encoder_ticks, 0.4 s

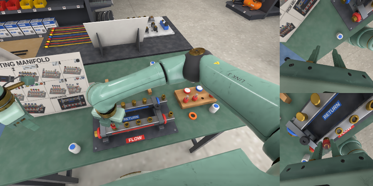R joints 78 4 -103 94 101 -93 -31, 352 42 115, 1 -1 -100, -46 -89 1, 26. L joints 88 68 -94 122 115 -100 -149, 372 304 221, 0 0 -100, -82 -58 0, 41. Torso joints 450. Base. Camera 106 -17 630, 59 -14 -79, -23 -97 0
2937,2095,872,3118,3200,989,1695,26,3047,2819,973,3433,3351,906,349,41,450,0,0,2048

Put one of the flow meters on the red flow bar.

2967,2086,831,3120,3204,1042,2281,16,3048,2820,973,3432,3352,906,348,41,450,0,0,2048
